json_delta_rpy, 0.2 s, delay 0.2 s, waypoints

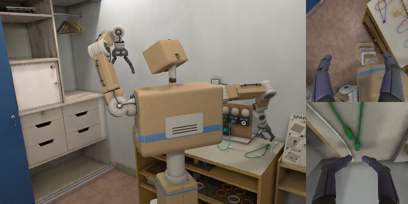R 185 -784 53, 13 -50 -86, 96 26 0, 24, tips 0 -20 146, 0 20 146. L 333 197 588, 15 -1 -99, 0 -100 1, 126, tips 0 75 146, 0 -74 147. Base. Camera -1090 443 741, 93 -28 -23, -30 -95 -5

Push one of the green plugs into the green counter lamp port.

{"right": {"position": {"x": 1.5, "y": 4.8, "z": -20.0}, "rotation": {"roll": -0.1, "pitch": 0.0, "yaw": 0.6}, "grip": 0.18, "thumb": {"thumb_x": 0.0, "thumb_y": -0.1, "thumb_z": 0.0}, "index": {"index_x": 0.0, "index_y": 0.1, "index_z": 0.0}}, "left": {"position": {"x": -0.6, "y": 0.3, "z": 0.1}, "rotation": {"roll": -0.1, "pitch": 0.0, "yaw": 0.0}}, "base": {"forward": -0.6, "left": -0.4, "turn_left": 0.0}}
